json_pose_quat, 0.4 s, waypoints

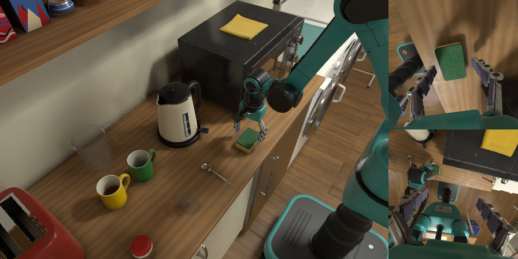R 497 -17 485, 0 0 -100, 0 -100 0, 116. L 478 150 47, 0 0 -100, 100 1 0, 89. Camera 180 809 846, 45 -51 -74, -78 -62 -4
{"right": {"position": [0.497, -0.017, 0.485], "rotation": [0.000, 1.000, 0.000, -0.001], "gripper": 0.116}, "left": {"position": [0.478, 0.150, 0.047], "rotation": [0.003, 0.705, 0.709, 0.000], "gripper": 0.089}}

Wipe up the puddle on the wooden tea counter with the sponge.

{"right": {"position": [0.497, -0.016, 0.485]}, "left": {"position": [0.478, 0.153, 0.020], "rotation": [0.002, 0.705, 0.709, -0.001], "gripper": 0.088}}
